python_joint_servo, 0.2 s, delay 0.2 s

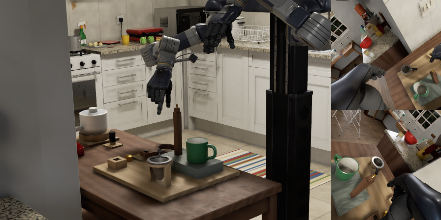R joints 38 69 -82 102 52 -70 29, 508 -64 1066, 1 -2 -100, 84 54 0, 64, tips 15 -7 125, 15 101 125, 6 43 73, -10 40 64, -22 40 58. L joints 43 98 -50 111 76 -109 61, 438 152 1292, 0 0 -100, -100 0 0, 96, tips 15 12 123, 21 -106 124, 4 -106 125, -13 -107 122, -28 -104 102. Torso joints 697. Base. Camera 1707 1436 1525, -61 -76 -24, -77 63 -3
right.servo_j([0.661, 1.197, -1.426, 1.783, 0.900, -1.218, 0.507])
right.gripper.move(0.064)
right.move_thumb(0.015, -0.007, 0.125)
right.move_index(0.015, 0.101, 0.125)
right.move_middle(0.006, 0.043, 0.073)
right.move_ring(-0.010, 0.040, 0.064)
right.move_little(-0.022, 0.040, 0.058)
left.servo_j([0.746, 1.706, -0.879, 1.943, 1.331, -1.909, 1.067])
left.gripper.move(0.096)
left.move_thumb(0.015, 0.012, 0.123)
left.move_index(0.021, -0.106, 0.124)
left.move_middle(0.004, -0.106, 0.125)
left.move_ring(-0.013, -0.107, 0.122)
left.move_little(-0.028, -0.104, 0.102)
torso.move(0.697)
base.move(0.000, 0.000, 0.000)

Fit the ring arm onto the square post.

right.servo_j([0.787, 1.141, -1.500, 1.582, 1.284, -1.044, -0.334])
right.gripper.move(0.063)
right.move_index(0.015, 0.100, 0.126)
right.move_middle(0.006, 0.044, 0.074)
right.move_ring(-0.010, 0.040, 0.066)
right.move_little(-0.021, 0.040, 0.059)
left.servo_j([0.746, 1.705, -0.882, 1.944, 1.329, -1.908, 1.067])
